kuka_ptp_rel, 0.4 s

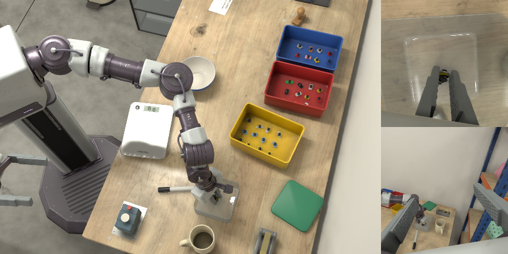R joints 90 28 -37 128 -65 -22 -77, 482 65 1457, 51 86 -8, 82 -45 36, 104. L joints 69 57 -83 74 -63 -19 -52, 572 470 895, 27 13 -95, 44 -90 0, 18. Torso joints 817. Camera 947 311 2401, -40 12 -91, 44 89 -8

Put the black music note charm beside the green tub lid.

L: PTP_REL {A1 1.47, A2 0.28, A3 0.22, A4 0.59, A5 -3.62, A6 1.62, A7 -0.17}
